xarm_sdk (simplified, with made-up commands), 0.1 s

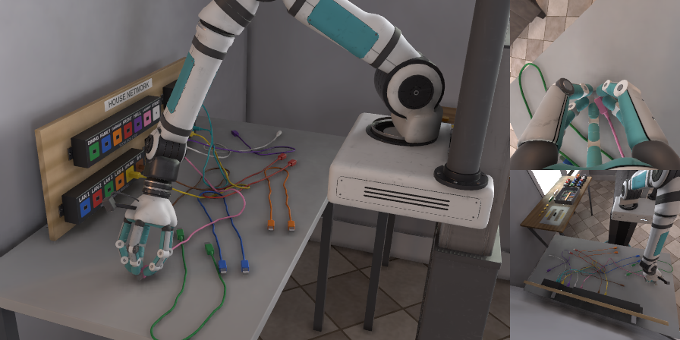R 521 287 29, 0 50 -87, 0 -87 -50, 23, tips 0 -19 145, 17 -6 145, 13 15 146, -13 14 145, -17 -6 145. Base. Camera -9 1155 707, 29 -86 -41, -94 -33 3
arm.set_servo_cartesian([521.2, 287.5, 29.0, -150.0, -0.2, -0.1])
arm.set_gripper_position(124)
arm.move_thumb(0.0, -19.1, 145.4)
arm.move_index(16.7, -5.5, 145.2)
arm.move_middle(13.3, 15.3, 145.6)
arm.move_ring(-13.2, 13.9, 145.3)
arm.move_little(-17.2, -5.6, 144.8)
base.move(0.0, 0.0, 0.0)

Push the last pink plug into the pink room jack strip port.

arm.set_servo_cartesian([521.3, 289.5, 30.9, -150.0, -0.2, 0.0])
arm.set_gripper_position(190)
arm.move_thumb(0.0, -25.5, 146.0)
arm.move_index(24.0, -7.9, 146.6)
arm.move_middle(15.0, 20.9, 146.2)
arm.move_ring(-15.0, 20.4, 146.0)
arm.move_little(-25.2, -7.6, 146.8)
base.move(0.1, 0.0, 0.0)
